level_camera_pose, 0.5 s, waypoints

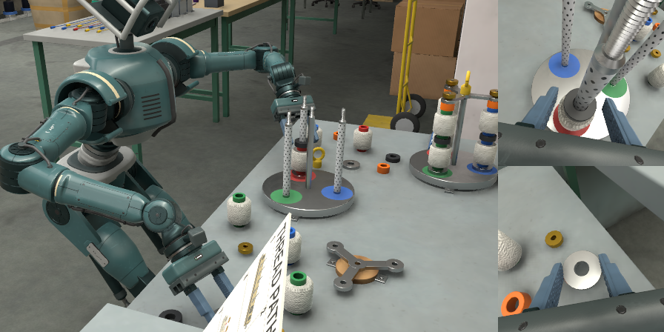R -40 653 806, 56 67 -49, -65 -1 -76, 49. L 147 563 1414, 24 67 -70, -94 0 -33, 63. Base. Camera 698, 0 41 91, 100 0 0
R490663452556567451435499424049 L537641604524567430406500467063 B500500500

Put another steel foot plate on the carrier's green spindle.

R497646474566567466455499411039 L535638617524567430406500467077
